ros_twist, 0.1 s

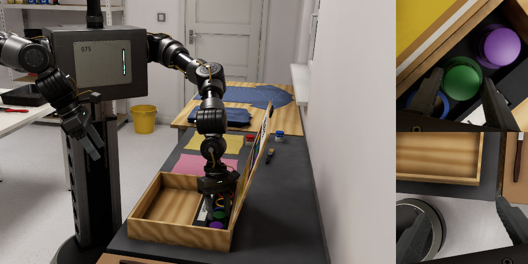R 539 -160 275, 19 44 -88, 91 -42 -1, 80. L 702 153 59, 24 -2 -97, -12 -99 -1, 47. Base. Camera 1540 -438 693, -80 49 -34, 51 86 2

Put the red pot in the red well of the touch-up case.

right_twist: {linear: {x: 0.000, y: 0.000, z: 0.000}, angular: {x: 0.00, y: 0.00, z: 0.00}}
right_gripper: {position: 0.080}
left_twist: {linear: {x: 0.001, y: -0.003, z: 0.124}, angular: {x: 0.00, y: 0.00, z: 0.00}}
left_gripper: {position: 0.047}
cmd_vel: {linear: {x: 0.000, y: 0.000}, angular: {z: 0.00}}
